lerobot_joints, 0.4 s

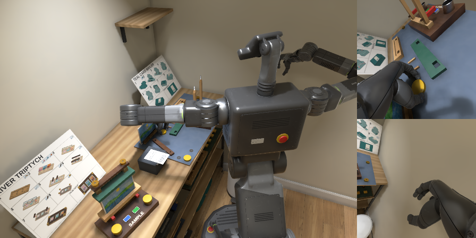R joints 95 77 -79 124 69 -61 40, 459 -289 1178, 26 5 -97, 94 20 26, 46, tips 15 16 124, 24 77 125, 7 78 126, -10 40 66, -21 39 60. L joints 80 79 -115 93 114 -22 -40, 411 427 864, 0 0 -100, -84 54 0, 35, tips 15 -22 124, 23 -71 125, 6 -73 125, -10 -42 56, -22 -42 51. Torso joints 374. Base. Camera -827 375 1860, 80 -3 -59, -9 -99 -7
{"right_j1.pos": 95.3, "right_j2.pos": 77.4, "right_j3.pos": -78.6, "right_j4.pos": 123.5, "right_j5.pos": 68.5, "right_j6.pos": -60.7, "right_j7.pos": 40.3, "right_grip.pos": 48, "right_thumb_x.pos": 14.6, "right_thumb_y.pos": 16.1, "right_thumb_z.pos": 124.4, "right_index_x.pos": 23.7, "right_index_y.pos": 76.8, "right_index_z.pos": 125.1, "right_middle_x.pos": 6.6, "right_middle_y.pos": 77.6, "right_middle_z.pos": 125.5, "right_ring_x.pos": -9.9, "right_ring_y.pos": 40.2, "right_ring_z.pos": 65.9, "right_little_x.pos": -21.0, "right_little_y.pos": 39.0, "right_little_z.pos": 59.7, "left_j1.pos": 80.0, "left_j2.pos": 79.3, "left_j3.pos": -114.9, "left_j4.pos": 92.9, "left_j5.pos": 113.8, "left_j6.pos": -22.0, "left_j7.pos": -40.2, "left_grip.pos": 36, "left_thumb_x.pos": 14.9, "left_thumb_y.pos": -22.4, "left_thumb_z.pos": 124.0, "left_index_x.pos": 23.4, "left_index_y.pos": -71.2, "left_index_z.pos": 125.2, "left_middle_x.pos": 6.5, "left_middle_y.pos": -73.2, "left_middle_z.pos": 125.2, "left_ring_x.pos": -10.2, "left_ring_y.pos": -41.9, "left_ring_z.pos": 56.2, "left_little_x.pos": -21.8, "left_little_y.pos": -42.1, "left_little_z.pos": 51.0, "t1.pos": 374.0, "forward.pos": 0.0, "left.pos": 0.0, "turn_left.pos": 0.0}

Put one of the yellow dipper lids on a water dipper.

{"right_j1.pos": 95.3, "right_j2.pos": 77.4, "right_j3.pos": -78.6, "right_j4.pos": 123.5, "right_j5.pos": 68.5, "right_j6.pos": -60.7, "right_j7.pos": 40.3, "right_grip.pos": 48, "right_thumb_x.pos": 14.7, "right_thumb_y.pos": 16.0, "right_thumb_z.pos": 124.4, "right_index_x.pos": 23.7, "right_index_y.pos": 76.8, "right_index_z.pos": 125.1, "right_middle_x.pos": 6.6, "right_middle_y.pos": 77.7, "right_middle_z.pos": 125.5, "right_ring_x.pos": -9.9, "right_ring_y.pos": 40.2, "right_ring_z.pos": 65.5, "right_little_x.pos": -21.6, "right_little_y.pos": 39.1, "right_little_z.pos": 59.3, "left_j1.pos": 85.8, "left_j2.pos": 81.6, "left_j3.pos": -115.1, "left_j4.pos": 102.8, "left_j5.pos": 96.9, "left_j6.pos": -25.0, "left_j7.pos": -21.1, "left_grip.pos": 21, "left_thumb_x.pos": 15.4, "left_thumb_y.pos": -37.4, "left_thumb_z.pos": 120.7, "left_index_x.pos": 22.5, "left_index_y.pos": -64.5, "left_index_z.pos": 123.8, "left_middle_x.pos": 6.3, "left_middle_y.pos": -64.0, "left_middle_z.pos": 122.9, "left_ring_x.pos": -10.5, "left_ring_y.pos": -42.2, "left_ring_z.pos": 56.0, "left_little_x.pos": -21.2, "left_little_y.pos": -41.2, "left_little_z.pos": 51.6, "t1.pos": 374.0, "forward.pos": 0.0, "left.pos": 0.0, "turn_left.pos": 0.0}
